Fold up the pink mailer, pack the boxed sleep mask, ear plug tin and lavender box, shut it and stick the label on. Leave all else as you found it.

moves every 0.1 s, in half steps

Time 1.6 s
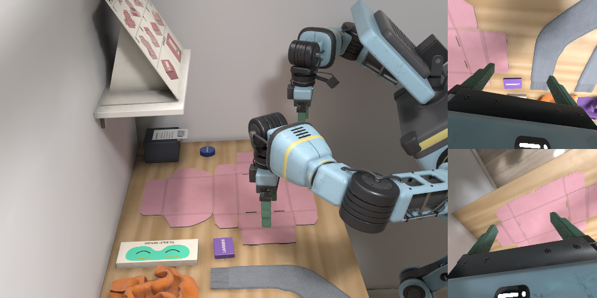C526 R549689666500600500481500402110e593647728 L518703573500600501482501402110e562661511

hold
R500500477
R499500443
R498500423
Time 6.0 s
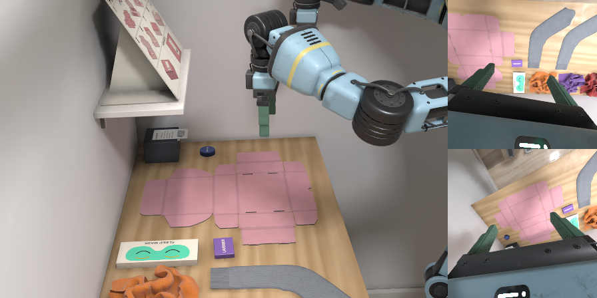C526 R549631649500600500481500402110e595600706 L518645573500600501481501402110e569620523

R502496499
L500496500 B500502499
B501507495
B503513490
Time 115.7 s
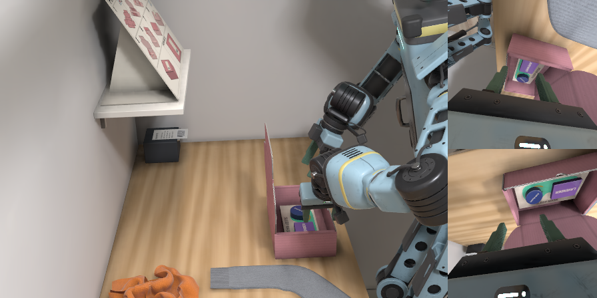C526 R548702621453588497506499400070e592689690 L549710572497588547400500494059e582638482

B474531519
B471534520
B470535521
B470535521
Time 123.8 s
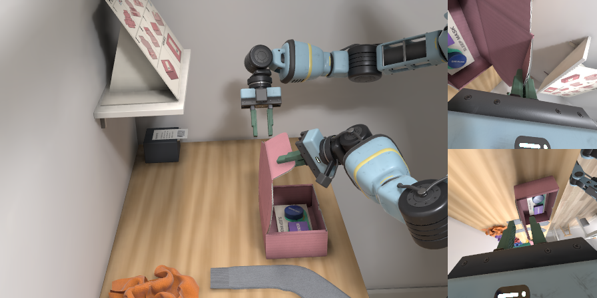C526 R519686645500582442600500501030e595650683 L525678589420537548458409499002e585654488

L504520502498502557500
L501518502500502556500e539564505
L500518500500500556500e533550510
L500518500498500557500e528540516
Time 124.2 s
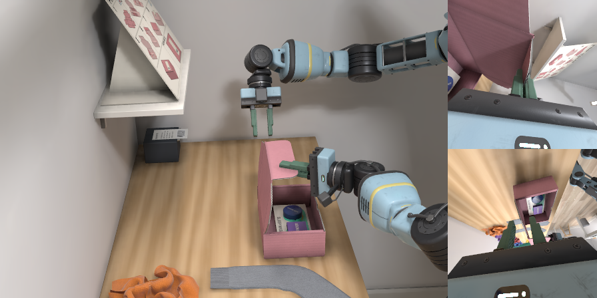C526 R519685645500582442600500501030e595650683 L526681590413505549494400499002e593668489

L499518498498500557500e523536523
L496518498498498557500e516530533
L497516500500498556500e508520539
L497514500500500546500
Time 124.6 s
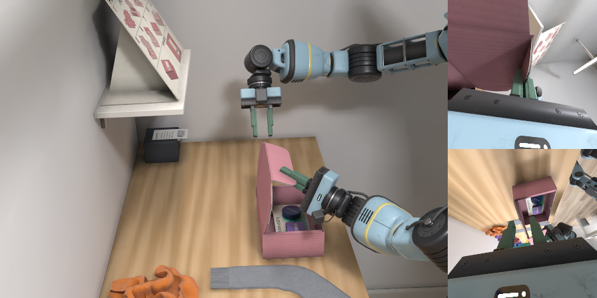C526 R519686645500582442600500501030e595650683 L525684589419468549537407500002e596674496

L498510501499500531500
L500506500499500516500
hold
hold
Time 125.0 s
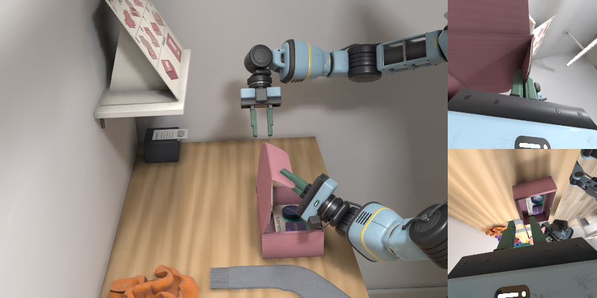C526 R519685645500582442600500501030e595650683 L525685590424457549550413501002e596675500

L499498498500498480534
L499492498499498460500
L500488497499500450500
L503484498501500446500e517508464
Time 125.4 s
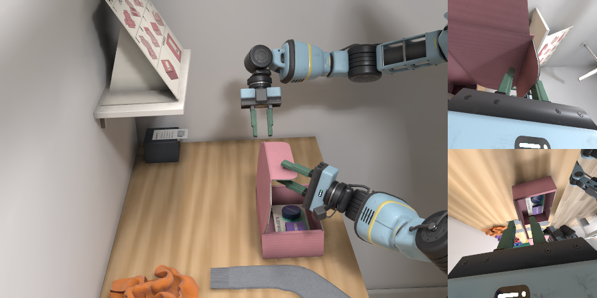C526 R519686645500582442600500501030e595650683 L525683589414481548522402501036e597675494

L504484499501500446500e519512475
L504484499501500449500
L508482497500500452500
L525474480501500449500
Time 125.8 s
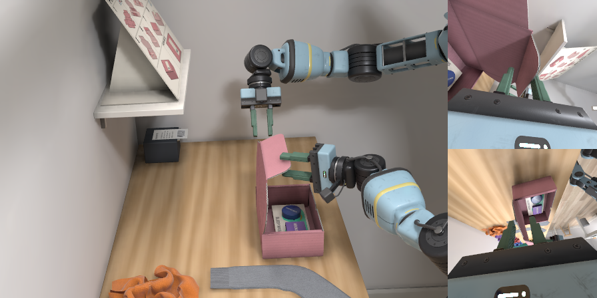C526 R519686645500582442600500501030e595650683 L527679589413514548484401499036e597673489

L547466466500500444500
R490498497 L547470456502500440500e473438452
R475494494500498500500 L532480447507496437500e479438453
R475496494 L517488444511492436500e487444454
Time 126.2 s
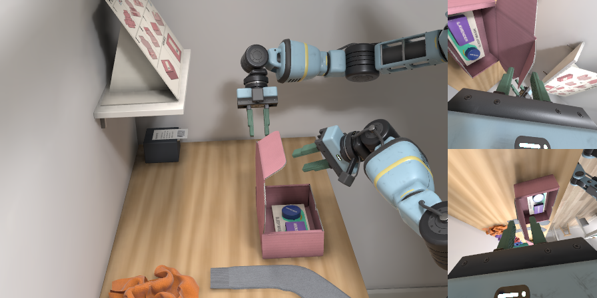C526 R516685645501581442600500501030e592648680 L536673580425544549448415496036e592660479

L510492444511492436500
L507492444511492436500
L507492444513492435500
L490504445511496436500
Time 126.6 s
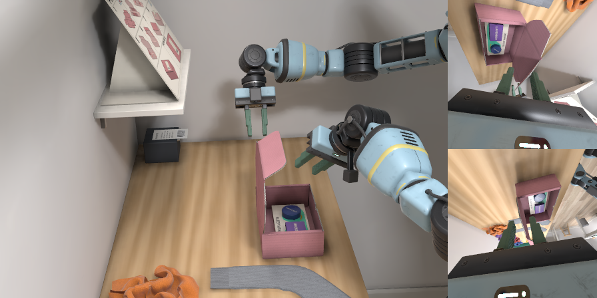C526 R515685645501582442600500502030e591647679 L538671566454572551412455484036e591650470

L465520449508502438500
L445534459505510448500
L435542472502514463500
L433546479502516473500
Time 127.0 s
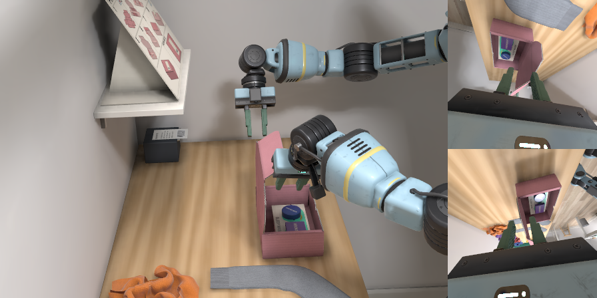C526 R515685644501582442600500501030e591647679 L526678558485581556401488490036e588647472

L437544481500516477500
L443538481500512480500
L465524487499508488500
L488510494
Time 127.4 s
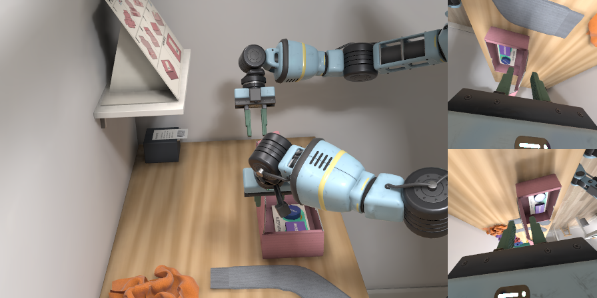C526 R515685645501582442600500501030e591647679 L516685555500582558400501499036e583646484

hold
hold
hold
hold
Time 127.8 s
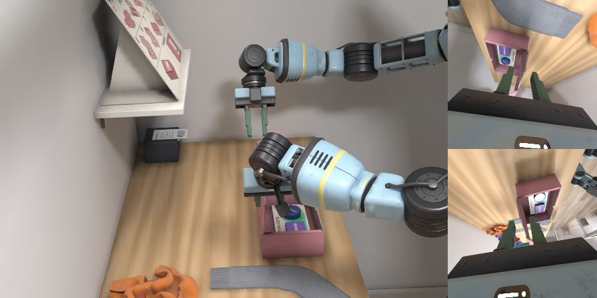C526 R515685644501582442600500501030e591647679 L516685554499582557400500499036e582646484

hold
R498514494500500510500 L495514509502502509500
R495528486501500517500 L492526519501506517500
R495538481500500513500 L494538528500506513500
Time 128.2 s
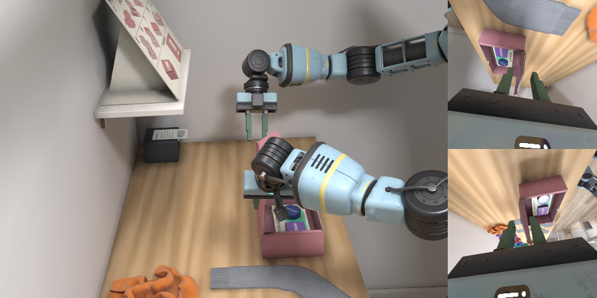C526 R514689643495582442600508502030e593650680 L515689557495582557400492501036e583648485

R493538475 L496540531
R495542471 L496544531
R498538474 L497538525
R499522483 L499522516
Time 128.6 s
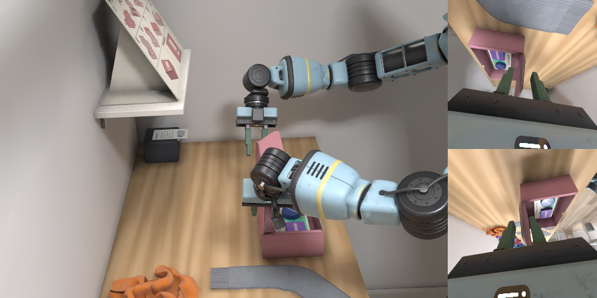C526 R513697637494581442600508502030e593655677 L514697563495582558400492502036e583651491

hold
L500500500
hold
hold
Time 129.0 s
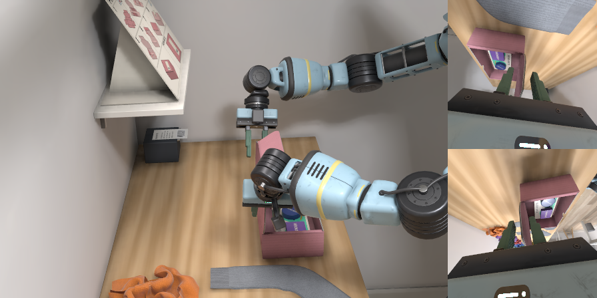C526 R513697637494581442600509501030e593655677 L514697564494582558400492502036e583652491

hold
R501500502500500500470 L500500500498500501464
hold
R500500500
hold
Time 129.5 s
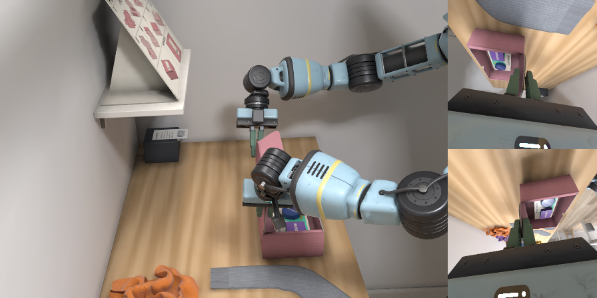C526 R513697637494581442600509501006e593655677 L514697564494582557400491502014e583652491

hold
hold
R500500500500502500500 L500500500501496502500
R504500499498518501500 L506500501503482500500
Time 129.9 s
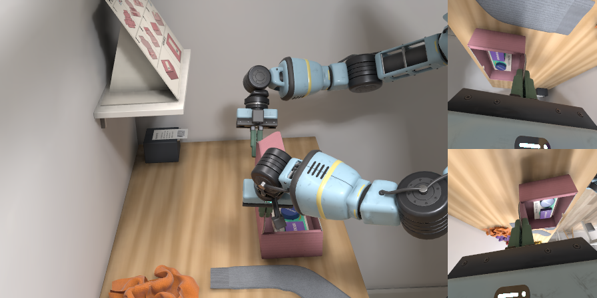C526 R513697637493581442600509501002e593655677 L514697563493582557400491500002e583652491

R513500497497536500500 L511500501504464499500
R520500497496550498500 L519500505504450499500
R522500493496558495500 L522502506506442498500
R523502490498560494500e552514541 L523504507506440495500
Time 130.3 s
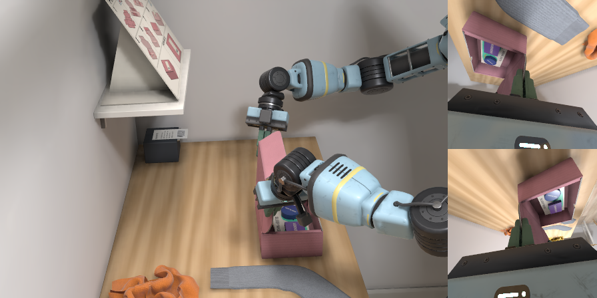C526 R517697636474580446594507466002e605661686 L517698564474580554406493466002e588656482

R521506488497562492500 L520504510505438494500
R520506487497562490500 L520504513502438493500e505514504
R521504484499560488500 L518502514501438492500
R519502483500560490500 L518502517501440492500
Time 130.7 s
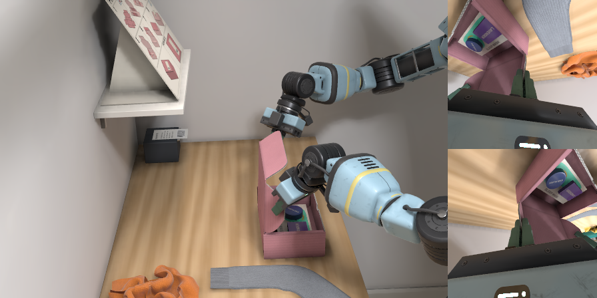C526 R521697634455580460569502427002e613664692 L522698566455581539432498427002e590660482

R518502481499562493500 L518502517501438494500
R517504479501562494500 L519502518500438497500
R518504478500560497500 L519504518500438497500
R518504478500560500500 L517504519501440502500
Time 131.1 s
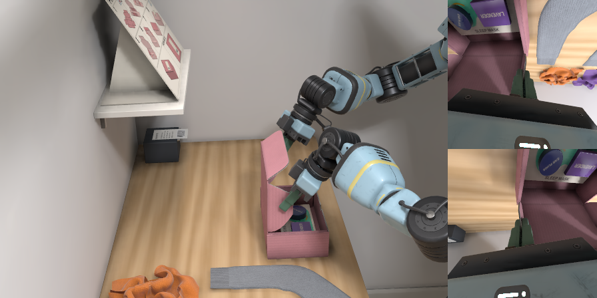C526 R526697630443581484528501404002e614670687 L526698570444581515474500404002e590665493

R520508480498556507500 L519506518502442509500e502520564
R532516486497538525500 L533516513502460526500
R544526491499518544500 L545524506501482544500
R545532496499506551500 L546530500500494553500
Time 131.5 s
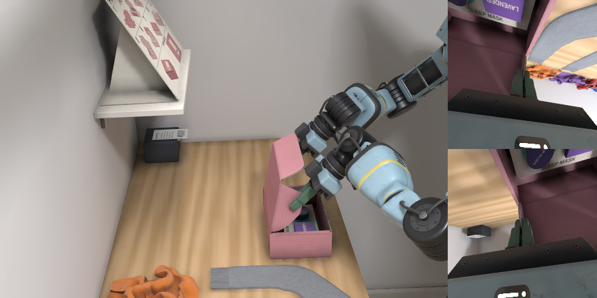C526 R532700627425567501498500400003e622679683 L532700572426567498504501400002e593672500

R537534499500502553500 L537532499500498553500
R526534500501500550500 L526532500501500550500e535532493
R518534501501500547500 L520532500500500548500e528526501
R516532501500500543500 L518532501500500546500e526524508
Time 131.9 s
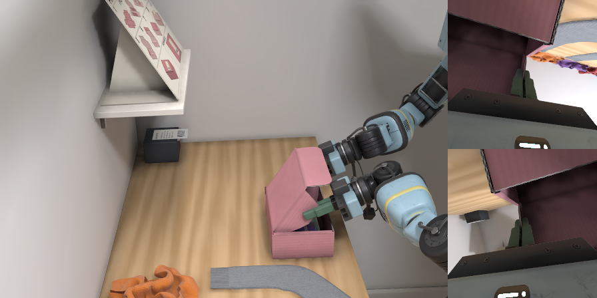C526 R538705626407537501498498400002e642687683 L538706572408538497504502400002e601680498

R516532501501500540500 L517532502500500543500e524524514
R513528500500500536500 L514528502501500537500
R506518498502500522500 L508518501500500523500
hold
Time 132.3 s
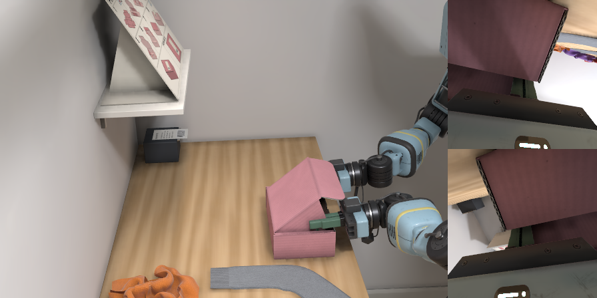C526 R541712626400508501499497400002e652692677 L541712572400509496504503400002e606684502

R499500498
L498500501500502500500
hold
hold
L498500501500502500540
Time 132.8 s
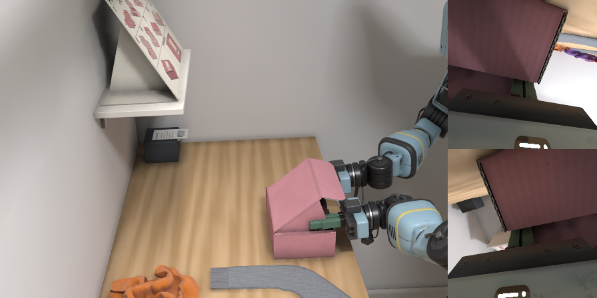C526 R541712626400508501499497400002e652692676 L541712572400509497504503400002e606684502

L498500501500502500540
L500500500500500500538
hold
hold
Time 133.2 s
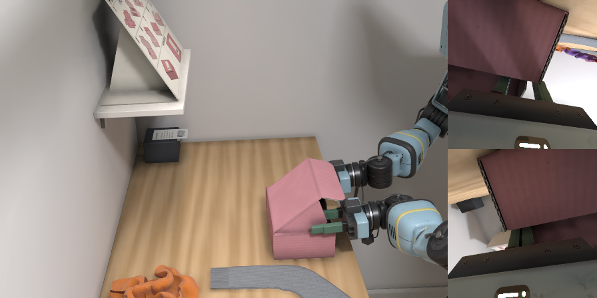C526 R541712626400509501499498400002e652692677 L541713572400509497503503400044e606684502

hold
L503500500
L526496500
L550492499500502500500
L560486499492508499500
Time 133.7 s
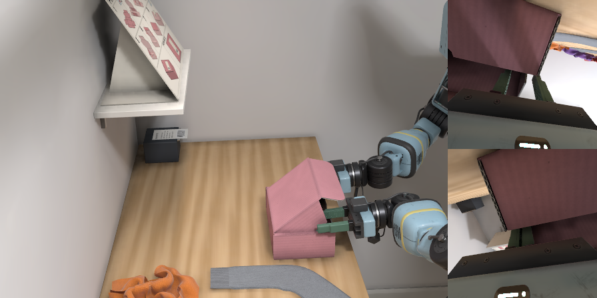C526 R541712626400509501499498400002e652692677 L547712573400509498503503400044e607686500

L556484500482514499500e499494473
L540480502466524499500e481478466
L525478503452532497500e470466458
L520480503448534495500e466458456
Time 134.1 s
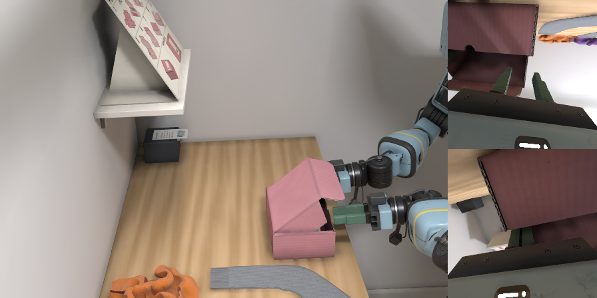C526 R541712626400509501499498400002e652692677 L556708573401511509489483402044e605682492

L520480503448536495500e464454457
L520478503449536496500e463448463
L520480503448536495500e463444468
L516474508448536495500e457436477
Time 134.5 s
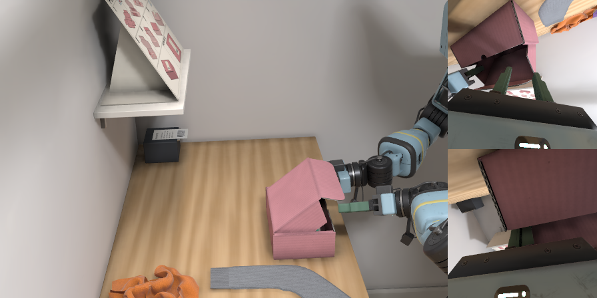C526 R541712626400509501499498400002e652692677 L561703574408525531460445426044e597670484

L511470514448536492500e453430488
L501458527451536485500e445416504
L492448539453536481500e441406518
L484446548453536478500e452418527
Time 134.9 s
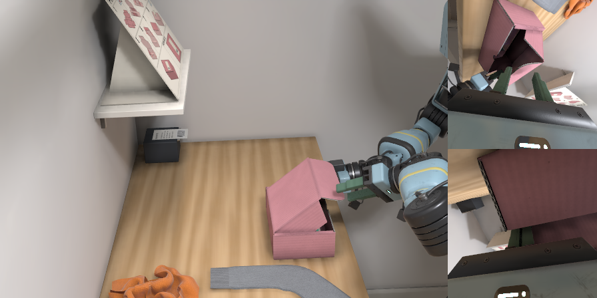C526 R541712626400509501499498400002e652692677 L561693579422548541438430465044e585653484

L475450550456532473500e466438534
L461462548464524470500e469442542
L452480542474514470500
L457498533483506475500
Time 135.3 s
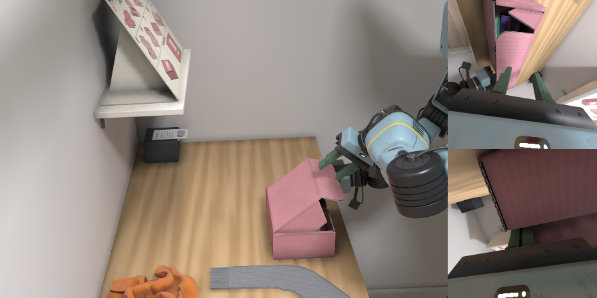C526 R541712626400509501499498400002e652692677 L553685590443573537420440496044e578639493

L472514522490502480500
L485528509494502489500
L494532502
L499524498
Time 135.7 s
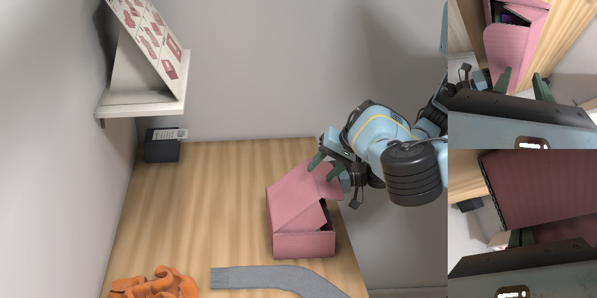C526 R541712626400509501499498400002e652692677 L549690593450580535415447500044e577639497

hold
hold
hold
R500502500498500501518
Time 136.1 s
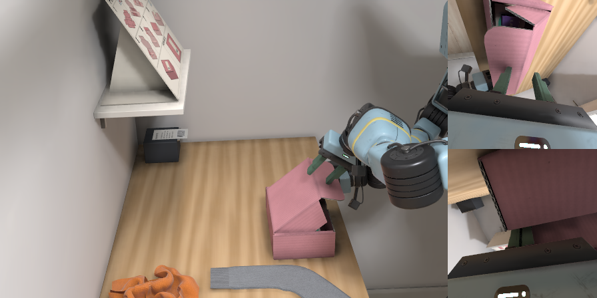C526 R541712626400509501499498400004e652692677 L549691593450580535415447500044e577640497

hold
hold
hold
R513496500
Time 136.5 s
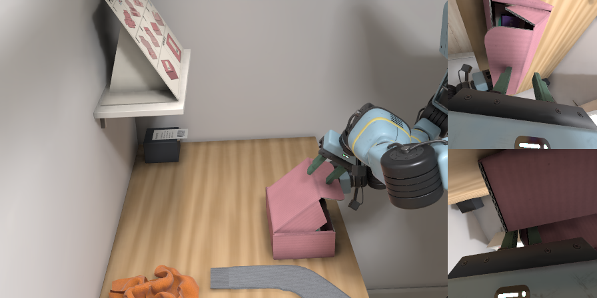C526 R541712626400508501499497400020e652692676 L549691593450580535415447500044e577640497

R538492501500502500500e522492516
R557490502502502499500
R562490505505500496500
R543492520518494491500
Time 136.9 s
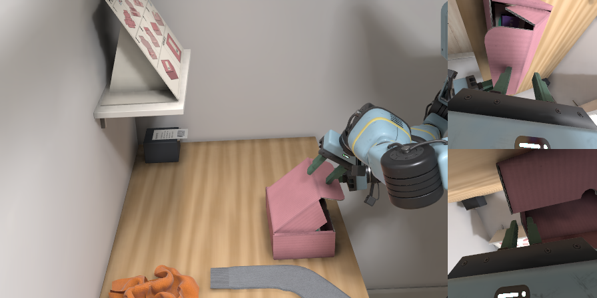C526 R552710627400510502498499400020e659690681 L549691593450580535415447500044e577640497

R509496538537488482500
R485500552549486475500
R476500557553484474500e451436571
R474500558555482473500e446428567
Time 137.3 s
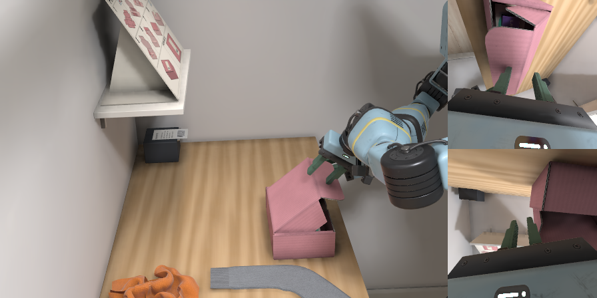C526 R550710638404528497513536408020e653678695 L549691592450580534415447500044e577640497

R473502556554482471500e447430556
R469502544551480471500e445436543
R466506529548474470500
R463506514546470467500
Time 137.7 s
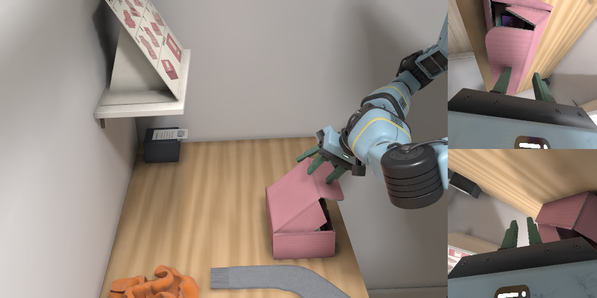C526 R544710646411546497534560428020e641664704 L549691592450580534415447500044e577640497

R460508503541468465500
R459508499541466465500
R460508498540464464500
R459508496539466462500
